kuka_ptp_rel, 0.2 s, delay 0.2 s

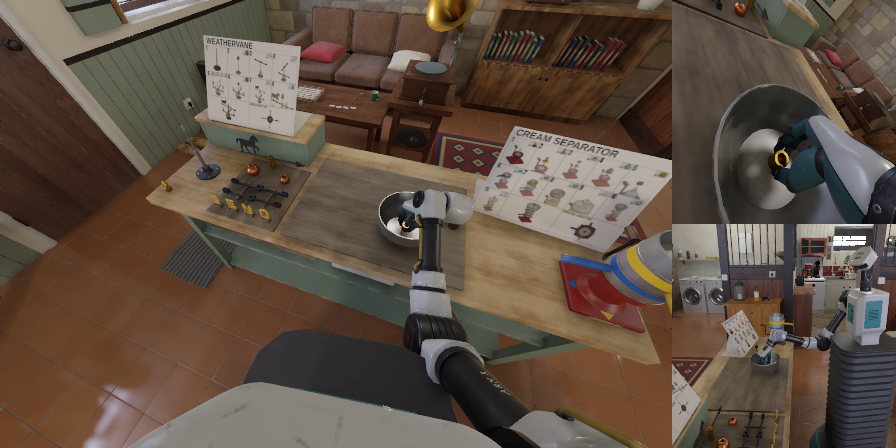R joints 28 -5 83 13 -77 -28, 578 -146 50, 0 0 -100, 87 50 0, 17, tips 16 30 124, 25 61 126, 7 62 125, -10 42 56, -22 42 51. Torso joints 345. Base. Camera 85 10 677, 59 11 -80, 17 -99 -1

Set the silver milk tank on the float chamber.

PTP_REL {A1 -0.74, A2 4.43, A3 5.89, A4 0.71, A5 -3.53, A6 7.22}
GRIP(1.1)
